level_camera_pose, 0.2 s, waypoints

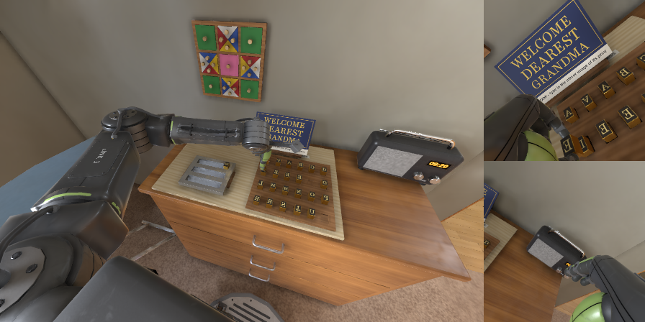R 446 179 175, 0 100 0, 40 0 92, 96, tips 15 -12 123, 21 106 124, 4 106 125, -13 107 122, -28 104 102. L 78 448 435, 1 100 0, -28 0 -96, 10, tips 15 -29 124, 16 -64 125, 7 -45 63, -10 -42 56, -22 -41 51. Base. Head 24 45. Camera 531, 0 71 71, 100 0 0
R611545294500600500540500592096t500500500i500500500m500500500r500500500l500500500 L520612359501600500472500404010t500500500i500500500m500500500r500500500l500500500 B500500500 E500500

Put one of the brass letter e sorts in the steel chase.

L507612362501600500472500404000t502484495i502516495l501500500
